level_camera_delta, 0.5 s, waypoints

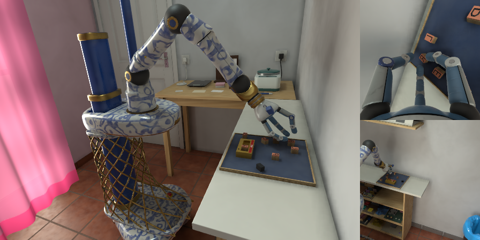R 365 362 699, 60 69 -39, -57 72 40, 29, tips 0 -22 147, 19 12 146, -20 11 147. Base. Camera 418, -3 37 93, 100 8 0

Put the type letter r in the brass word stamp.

R514519495500499500496t500503500i498499500m503498500 B500500500
